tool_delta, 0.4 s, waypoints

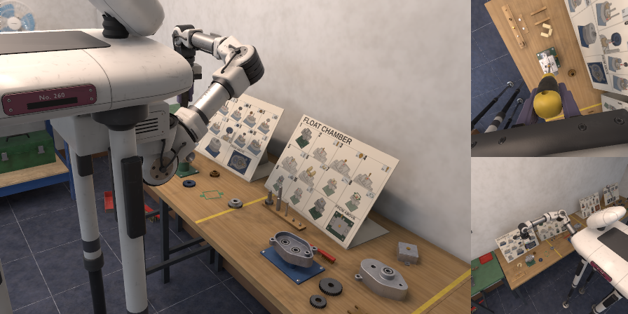R -158 459 1435, 0 100 2, 88 -1 48, 31. Base. Camera 753, 2 43 90, 100 -6 0

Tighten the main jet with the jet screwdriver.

R500497503500499538491 B500500500
